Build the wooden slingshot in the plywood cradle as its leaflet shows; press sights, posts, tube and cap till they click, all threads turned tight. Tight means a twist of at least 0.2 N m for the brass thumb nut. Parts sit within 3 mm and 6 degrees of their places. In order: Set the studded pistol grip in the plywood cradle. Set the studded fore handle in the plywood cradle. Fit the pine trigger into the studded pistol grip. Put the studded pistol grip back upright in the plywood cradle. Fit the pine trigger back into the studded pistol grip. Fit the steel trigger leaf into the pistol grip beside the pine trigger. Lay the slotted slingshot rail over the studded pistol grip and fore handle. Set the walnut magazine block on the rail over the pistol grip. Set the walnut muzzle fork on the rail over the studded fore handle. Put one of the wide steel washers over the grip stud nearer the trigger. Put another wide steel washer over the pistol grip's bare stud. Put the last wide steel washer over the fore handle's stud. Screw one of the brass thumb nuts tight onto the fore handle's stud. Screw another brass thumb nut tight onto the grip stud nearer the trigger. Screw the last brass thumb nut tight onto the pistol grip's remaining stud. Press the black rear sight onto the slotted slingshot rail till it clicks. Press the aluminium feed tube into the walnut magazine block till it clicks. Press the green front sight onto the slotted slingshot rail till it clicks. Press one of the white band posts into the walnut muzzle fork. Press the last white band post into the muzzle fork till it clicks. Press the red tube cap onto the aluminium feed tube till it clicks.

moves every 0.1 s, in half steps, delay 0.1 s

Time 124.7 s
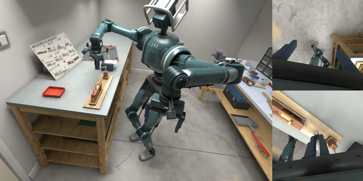C535 R441635491500600501424500565011e447573561 L534609348500600500406500535110e601562381

R510500368498442501500
R509514371498444501500
R507530384498450501500
R506542405498458501500
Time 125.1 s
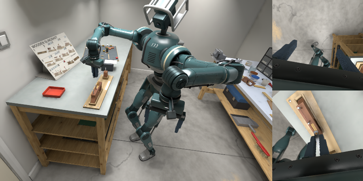C535 R444636463500600501404500529011e448576535 L534609348500600500406500535110e601562381

R502538433498470501500
R499526459498482501500
R498512480498492501500
hold
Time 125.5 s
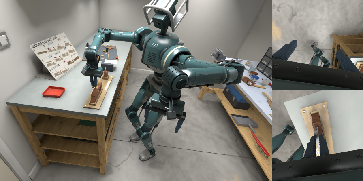C535 R445643450500600500400500509011e450580525 L534609348500600500406500535110e601562381

R498500501500500500500
hold
hold
R498502501
R498506504500502500500
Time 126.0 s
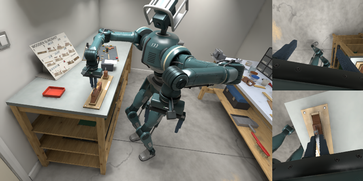C535 R444643450500600500400500509011e450580525 L534609348500600500406500535110e601562381

R498510504
R498510501
R500510500
R500510500
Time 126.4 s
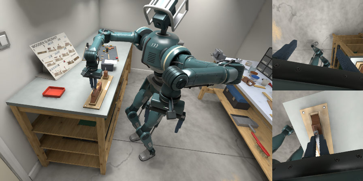C535 R444645450500600500400500510011e450581525 L534609348500600500406500535110e601562381

R500512500
R500512500
R500510500
R500510500
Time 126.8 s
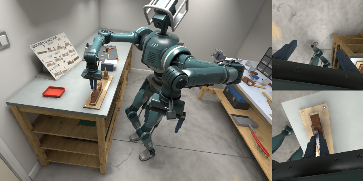C535 R444648450500600500400500510011e450583525 L534609348500600500406500535110e601562381

R500510500
R500512500
R500512500
R500500500
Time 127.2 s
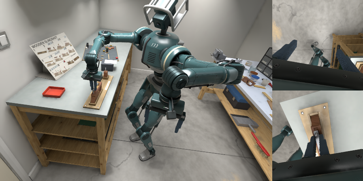C535 R444650450500600500400500510011e450584524 L534609348500600500406500535110e601562381

hold
hold
hold
hold
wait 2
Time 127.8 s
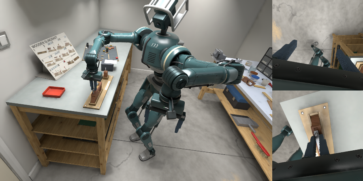C535 R444649450500600500400500510011e450584525 L534609348500600500406500535110e601562381

R497500499
R496500498
R499502498
R504502502
R507502503
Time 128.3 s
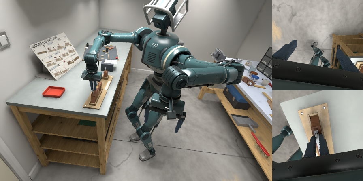C535 R444649450500600500400500510011e450584525 L534609348500600500406500535110e601562381

R504502500
R501502497
R497502499
R493502504
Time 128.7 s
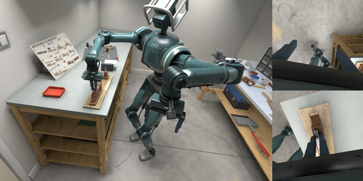C535 R444650450500600500400500510011e450584524 L534609348500600500406500535110e601562381

hold
R500502500
R503502498
hold
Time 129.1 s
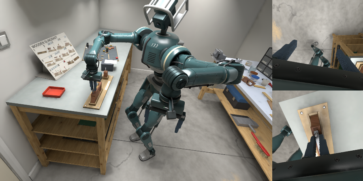C535 R444650451500600500400500510011e450584525 L534609348500600500406500535110e601562381

hold
hold
R500502500
R500506500
R500510500
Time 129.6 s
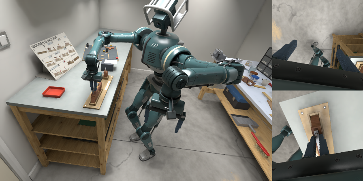C535 R444651450500600500400500510011e450584525 L534609348500600500406500535110e601562381

R500510500
R500510500
R500510500
R500510500
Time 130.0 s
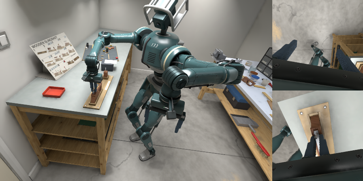C535 R444653450500600500400500510011e450586524 L534609348500600500406500535110e601562381

R499508498
R499508498
R500510500
hold
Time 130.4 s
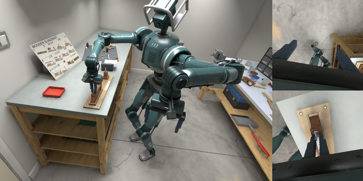C535 R444655450500600500400500510011e450587524 L534609348500600500406500535110e601562381

hold
R500500500
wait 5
R500500500500500500511
hold
hold
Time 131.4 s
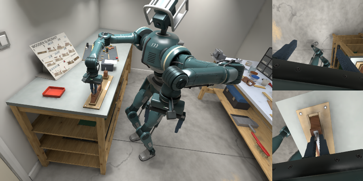C535 R444655450500600500400500510019e450587524 L534609348500600500406500535110e601562381

hold
R500494500
R500482500
R500464500
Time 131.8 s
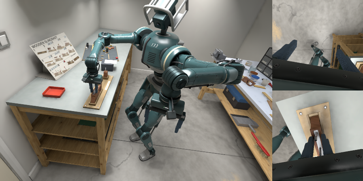C535 R444654450500600500400500510022e450586524 L534609348500600500406500535110e601562381

R500448500
R498444501
R501456502
R500474500
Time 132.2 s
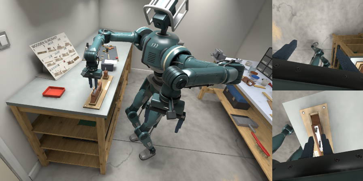C535 R444643450500600500400500510022e450581525 L534609348500600500406500535110e601562381

R500490500
hold
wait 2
B498497504
B496491511
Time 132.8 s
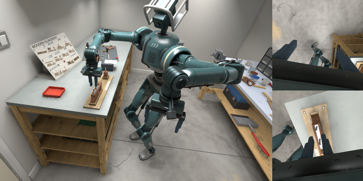C535 R444642450500600500400500510022e450580525 L534609348500600500406500535110e601562381

B492483519
B489477526
B487472532
B486468537
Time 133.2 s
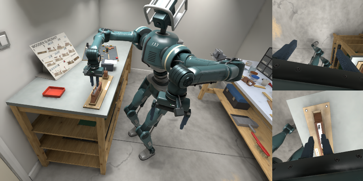C535 R447642452500600500400500504022e449580527 L543609355500600500404500529110e610562394

B485465540
B484464542
B484464541
B485466539
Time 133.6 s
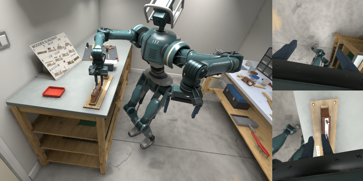C535 R454642455500600500400500492022e447580530 L561609370500600500402500518110e622562418

B487470535
B489474530
B491480524
B494486517
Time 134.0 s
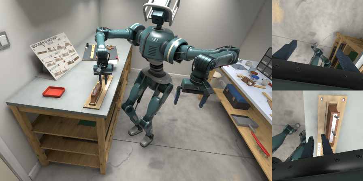C535 R459642459500600500402500482022e444580532 L574609385500600500400500508110e630562437

B497493509
hold
hold
hold
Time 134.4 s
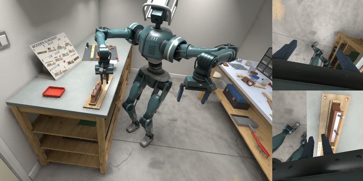C535 R460642459500600500402500480022e444580532 L577609388500600500400500505110e631562440

hold
R499500503500500500520
R495500515
R489500532
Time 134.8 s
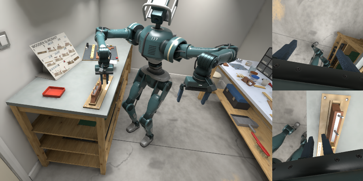C535 R460642460500600500402500480031e443580533 L577609388500600500400500506110e631562440

R480500561
R472500586
R464502608
R461502621
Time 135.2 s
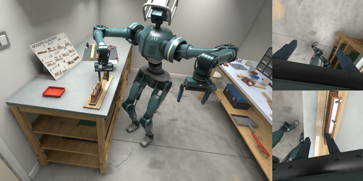C535 R455642474500600500402500480042e434579549 L577609388500600500400500505110e631562440

R459502627
R459502627500502500500
R459502627
R459500627e497500632
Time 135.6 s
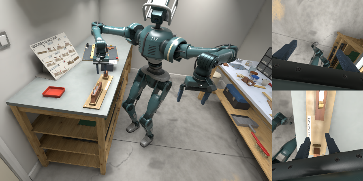C535 R447642501500600499402500480042e428579577 L577609388500600500400500505110e631562440

R460500629e510500634
R460502629e523506636
R458502628e535514633
R458502628e549516632
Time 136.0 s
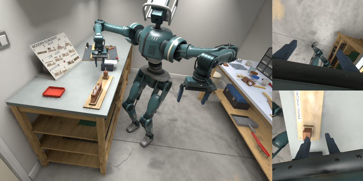C535 R438642528500600499402500480042e432581606 L577609388500600500400500505110e631562440

R459502627
R459504627
R458504625501502502500
R459508627
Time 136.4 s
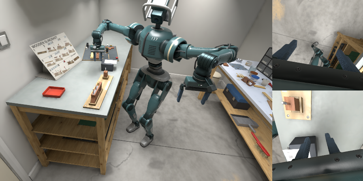C535 R429643555500600499402500481042e446585631 L577609388500600500400500505110e631562440

R459512627
R459514627
R458516625e574520549
R460518624e570520542
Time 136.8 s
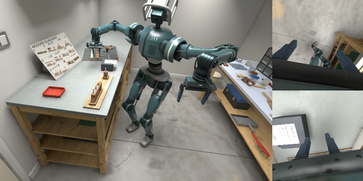C535 R421645581500600499402500481042e464589646 L577609388500600500400500505110e631562440

R460522624e558512531
R460524624e549506524
R459526622e538506517
R459526622500502500500e528506511
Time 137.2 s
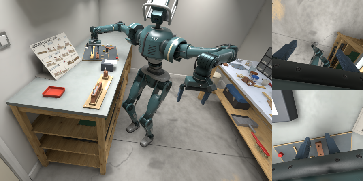C535 R412650608500600500402500481042e474591651 L577609388500600500400500505110e631562440

R459526622e515506505
R460528624
R459526622501500502500
R459526622
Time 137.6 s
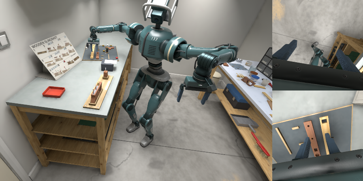C535 R404656634501600499402501482042e476591652 L577609388500600500400500505110e631562440

R459526622e466504486
R458528621501500502500e456506477
R460526605
R466522591
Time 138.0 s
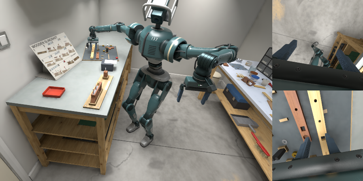C535 R396662660501600499402501483042e466592647 L577609388500600500400500506110e631562440

R475516567
R480508545
R486502523
hold
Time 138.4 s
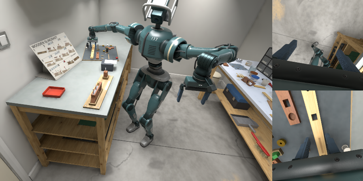C535 R392664673501600499402501482042e455590640 L577609388500600500400500505110e631562440

hold
hold
R500500500
hold
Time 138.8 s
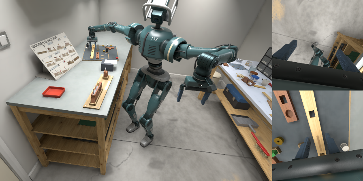C535 R391664674500600500402500482042e455590640 L577609388500600500400500505110e631562440

hold
hold
Re496490500
hold
hold
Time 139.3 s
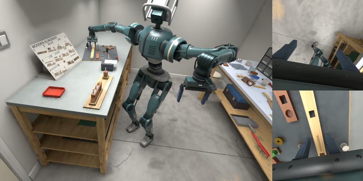C535 R391664674500600500402500482042e455589639 L577609388500600500400500505110e631562440

Re496494500
hold
hold
hold
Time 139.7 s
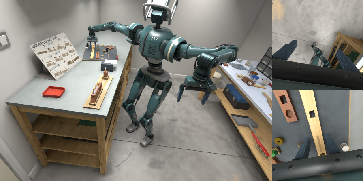C535 R391664674500600500402500482042e454588639 L577609388500600500400500505110e631562440

hold
R500512500500502500500
R499524498
R499528498
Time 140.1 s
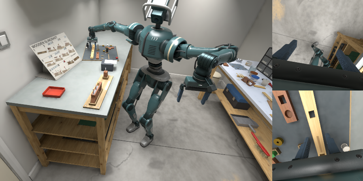C535 R391667674500600500401500483042e453589638 L577609388500600500400500505110e631562440

R500524500
R500514500
R500506500
hold
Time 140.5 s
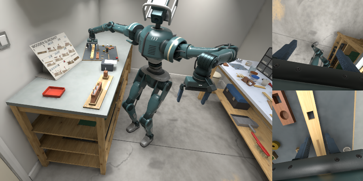C535 R391670673500600500401500483042e450589636 L577609388500600500400500505110e631562440

R500500500500500500474
hold
hold
hold
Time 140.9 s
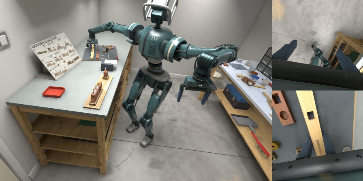C535 R391670673500600500401500483027e450589635 L577609388500600500400500505110e631562440

hold
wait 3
R500484500
R502468496
R507454484e547484539 Le501500502
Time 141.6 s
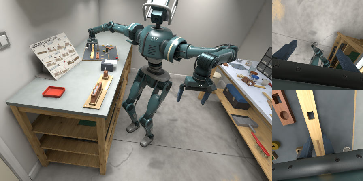C535 R391668673500600500401500483027e453589638 L576609388500600500400500505110e631562440

R510444473e554482544
R513438455500502500500
R520442428500504500500
R527452409500504500500
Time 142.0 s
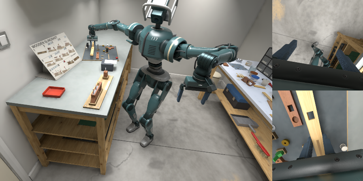C535 R393657666500600500401500485027e466585647 L577609388500600500400500505110e631562440

R531460400500504500500
R531470395e536496518
R533480392499504498500
R532488390
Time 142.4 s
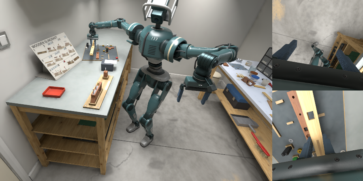C535 R400649645499600501401499487027e475583652 L577609388500600500400500505110e631562440

R533492392498504497500
R532492390496504498500
R532492390497504499500e491504496
R533492392499504498500e484506493
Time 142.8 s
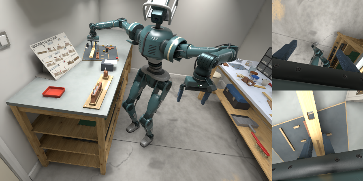C535 R406647622500600500400500491027e475582652 L577609388500600500400500505110e631562440

R533490392499504498500e475506489
R534492393499504498500e467502485
R531490393498504501500e460506480
R532492394499504498500
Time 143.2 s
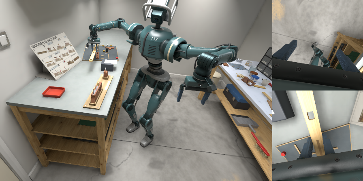C535 R414645599500600500400500494027e468583649 L577609388500600500400500505110e631562440

R532490394499504498500
R532492394499504498500
R531490393500506500500
R533490392
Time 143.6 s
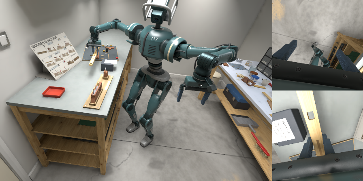C535 R420643577500600500400500497027e456584640 L577609388500600500400500505110e631562440

R532490394499504498500
R532490394499504498500
R532490394498504501500
R531490393498504501500e438506411
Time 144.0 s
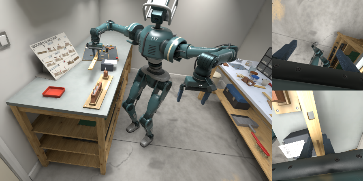C535 R427641554500600501400500500027e442587625 L577609388500600500400500505110e631562440

R531490393500506500500e442502404
R531490393e448496398
R532492394499504498500e459496396
R531490395497504499500e468494396
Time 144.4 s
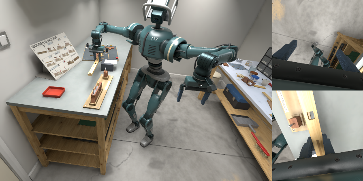C535 R434639531500600501400500503027e431587603 L577609388500600500400500505110e631562440

R532490394498504501500
R532490394500504500500
R531492393500504500500
R528506399497504499500
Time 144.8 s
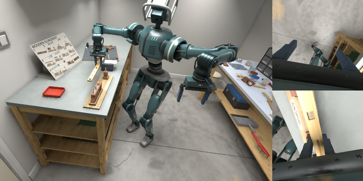C535 R441637509500600501400500507027e427586579 L577609388500600500400500505110e631562440

R527526409497504499500
R521536429
R515532451500502500500
R507518473498502501500
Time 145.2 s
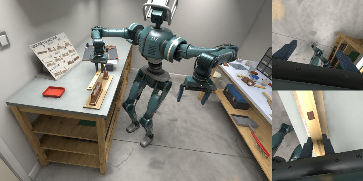C535 R446642491500600500400500509027e429589563 L577609388500600500400500505110e631562440

R503508489
hold
hold
hold
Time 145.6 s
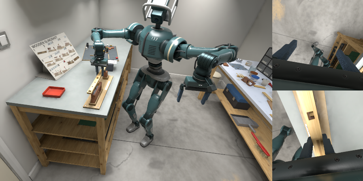C535 R447644489500600500400500510027e429590562 L577609388500600500400500505110e631562440

R501502502
R504504502
R505508501
R503510501
R500510500
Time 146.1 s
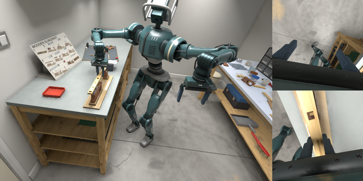C535 R448646489500600500400500510027e429590562 L577609388500600500400500505110e631562440

R499510498
R500510500
R500510500
R500510500
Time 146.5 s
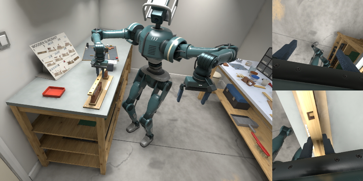C535 R448648489500600500400500510027e430591562 L577609388500600500400500505110e631562440

R500512500
R500512500
R500510500
R500510500
